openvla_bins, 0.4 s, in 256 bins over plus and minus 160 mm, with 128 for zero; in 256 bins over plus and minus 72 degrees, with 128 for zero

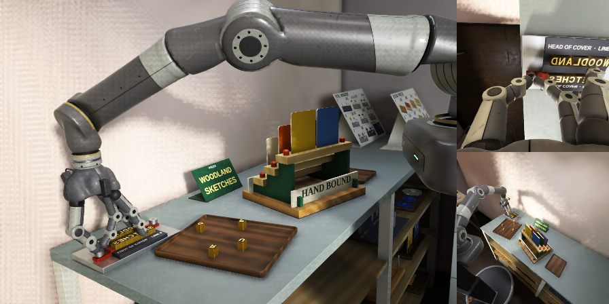R -288 199 863, 6 97 22, 63 -21 75, 0, tips 0 -13 176, 30 108 170, 0 11 178, -30 98 175. Base. Camera 1297, -5 -98 -21

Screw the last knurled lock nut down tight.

127 126 127 130 150 133 23 128 116 131 128 139 119 128 142 133 128 147 115 128 128 128
